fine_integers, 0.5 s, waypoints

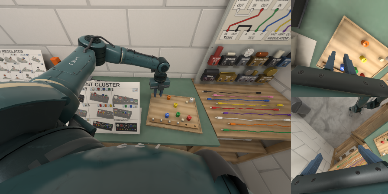R 314 -475 445, 0 0 -100, 0 100 0, 110. L 524 205 112, -1 0 -100, 65 -76 -1, 25. Base. Head 31 47. Camera 98 41 574, 58 35 -73, 52 -86 0
31353,-47494,44518,12,31406,-26,11000,52424,20462,11192,-29442,-10831,71,2534,0,0,0,5414,8214

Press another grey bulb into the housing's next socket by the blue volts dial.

31347,-47489,44543,11,31402,-19,11000,45893,3619,7765,-30501,-7638,53,2534,0,2,2,5397,8200
